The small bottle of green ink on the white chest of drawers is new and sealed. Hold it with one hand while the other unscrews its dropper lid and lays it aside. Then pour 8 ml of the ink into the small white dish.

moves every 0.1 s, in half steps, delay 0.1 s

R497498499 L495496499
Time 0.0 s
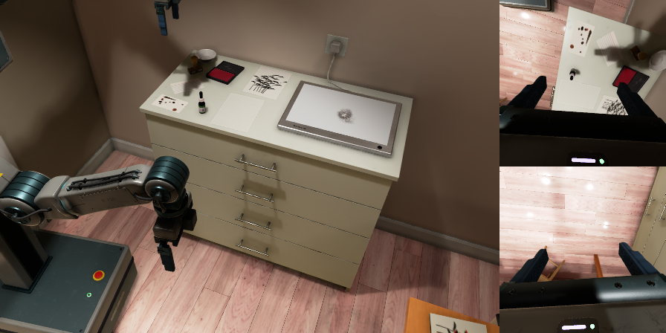C545 R460696383500600500520500598110e377675399 L431668586500600500520500598110e357578624

L496496500
L497498502
L501500509501498497500
L502502515500496496500
L505504523501492495500
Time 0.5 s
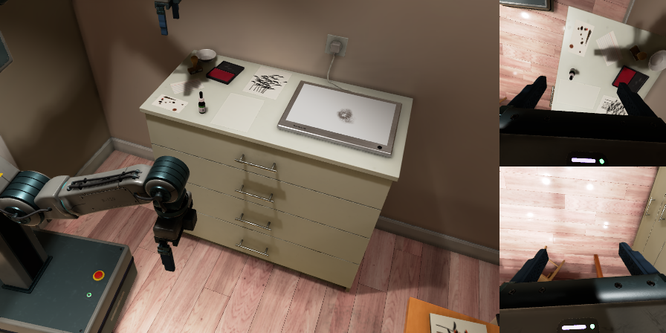C545 R460696383500600500520500598110e377675400 L432668586500600500519500598110e356578624

L505508532500490493500
L507512538502488492500
L510518543501486490500
L512522547501484490500
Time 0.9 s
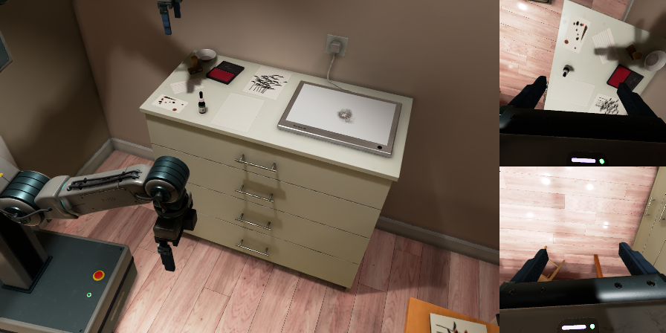C545 R460696383500600500520500598110e377675400 L434670592504600500514499599110e353587628

L513530548501482490500
L513538548502480492500
L514546546502476492500e481610507
L513552541500474493500e483626503
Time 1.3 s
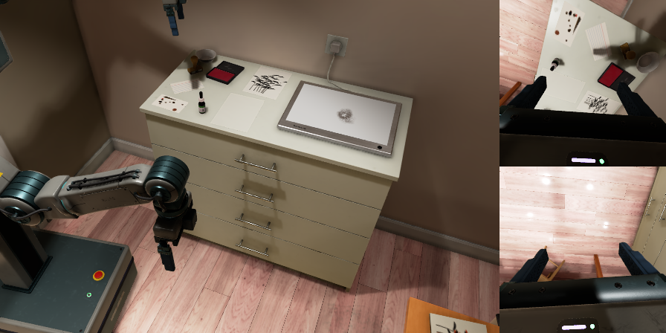C545 R460696383500600500520500598110e377675399 L437676599509600501503498600110e349604632

L515560533500474493500
L515566524499472494500
L517572513500472496500
L518576499499470498500
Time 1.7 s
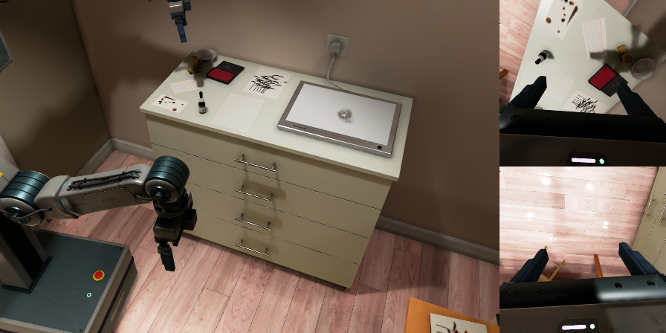C545 R460696383500600500520500598110e377675399 L440686605512599502488499599110e347625632

L521578485497472499500
R498498497 L523578469497472502500
L525576457498474504500
L525572445496474505500
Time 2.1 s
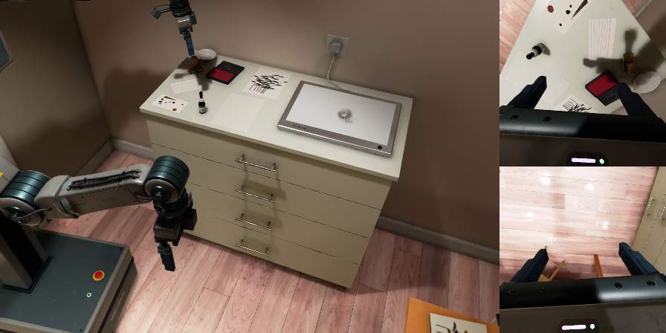C545 R460696383500600500520500598110e377675399 L444699603512599503473501596110e349649624

L524566436497476507500
L524560427497478507500
L523552423497480507500
L524544420498484508500
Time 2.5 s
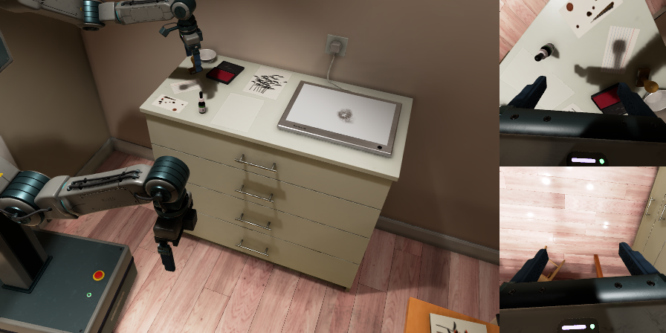C545 R460696383500600500520500598110e377675399 L448710593508600502460501592110e355670610

L520536422498486508500
L517528424498488508500
L514522431497490507500
L510516440499492505500
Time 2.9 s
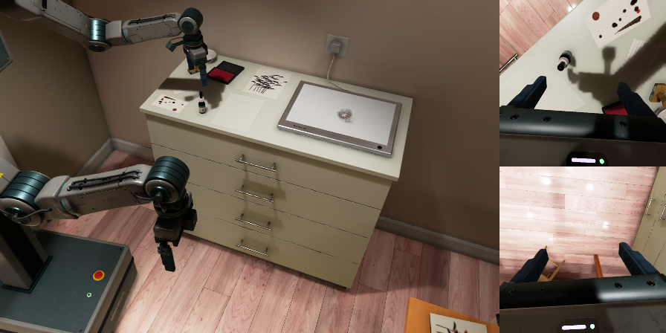C545 R460696383500600500520500598110e377675399 L452717581503600501452500588110e362682595

L508510451498494504500
L506504464499496503500
L503500477
hold
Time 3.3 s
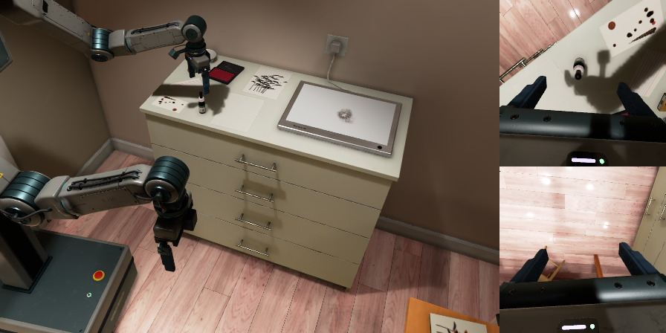C545 R460696383500600500520500598110e377675400 L454719573500600500450500586110e366686586

hold
hold
hold
hold
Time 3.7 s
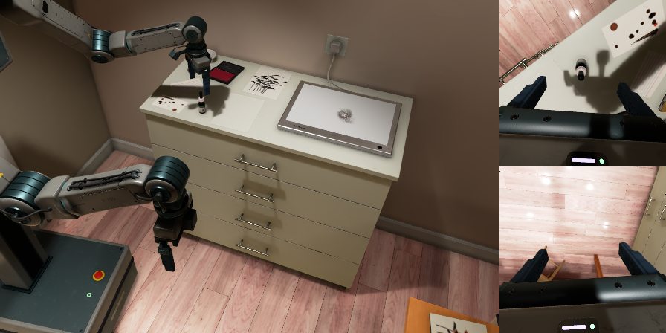C545 R460696383500600500520500598110e377675400 L454719572500600500449500586110e367687584

hold
L496494498
hold
hold
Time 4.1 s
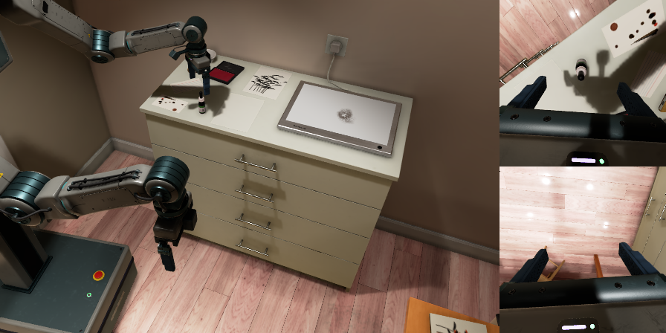C545 R460696383500600500520500598110e377675400 L454719572500600500449500586110e367687584

L496496498
hold
hold
L498508497500500500460
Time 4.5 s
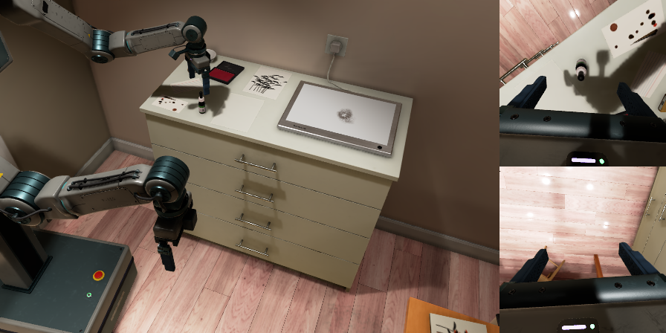C545 R460696383500600500520500598110e377675400 L454719572500600500449500586110e367687584

L499524498500500500460
L501546497500500500460
L501562497
L500566496500500500460
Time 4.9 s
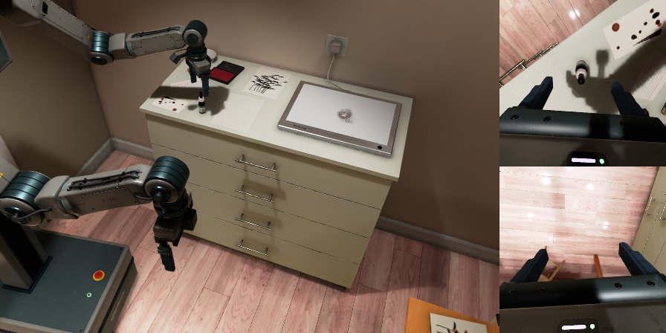C545 R460696383500600500520500598110e377675400 L454723572500600500449500586080e366688583

L498562497500500500475
L497546499
L497532499
hold
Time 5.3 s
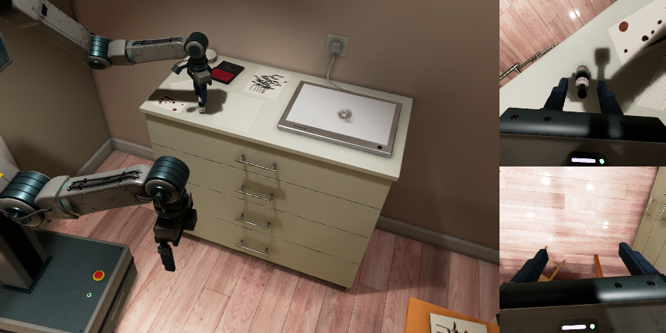C545 R460696383500600500520500598110e377675400 L454733572500600500449500586045e365691580

hold
hold
L499498498500500500460
L499496498500500500460
